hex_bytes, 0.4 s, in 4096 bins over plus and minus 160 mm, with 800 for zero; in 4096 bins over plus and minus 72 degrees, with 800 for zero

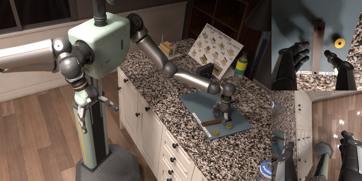R -137 736 728, 39 90 -19, -83 26 -49, 126, tips 0 -75 145, 23 74 147, 0 74 147, -23 74 147. L 539 1139 1135, 3 100 4, 26 3 -97, 41, tips 0 30 145, 23 -28 146, 0 -29 146, -23 -29 147. Base. Camera 1187, 1 63 77, 100 -1 0

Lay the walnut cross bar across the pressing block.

8008008008008008000008008008008008008008008008008008008007E98128C7800800800AB7800800800800800800800800800800800800800800800
